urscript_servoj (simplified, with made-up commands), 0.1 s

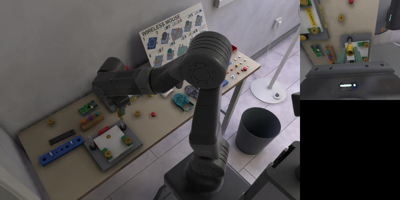R joints -30 17 97 0 66 120, 429 142 154, 0 0 -100, -100 -1 0, 23. Torso joints 365. Base. Camera -125 396 945, 51 -38 -77, -62 -79 -2
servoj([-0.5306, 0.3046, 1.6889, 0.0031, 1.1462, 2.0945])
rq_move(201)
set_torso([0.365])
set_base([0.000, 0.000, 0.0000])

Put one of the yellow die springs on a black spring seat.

servoj([-0.5304, 0.3135, 1.6991, 0.0032, 1.1268, 2.0943])
rq_move(254)
set_base([0.000, 0.000, -0.0003])
